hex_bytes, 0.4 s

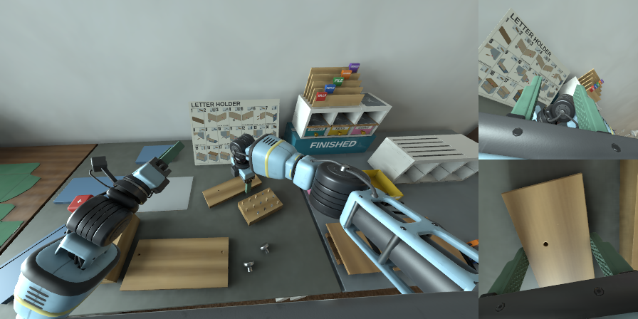R 14 565 428, 1 100 0, 48 0 -88, 80. L -175 283 325, 38 -3 93, 71 -63 -31, 44. Base. Head -3 45. Camera 1345, 0 70 71, 100 0 0

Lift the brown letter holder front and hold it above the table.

6D38CF55F89668EA415DE4798377158968694EC9A3800800800800800
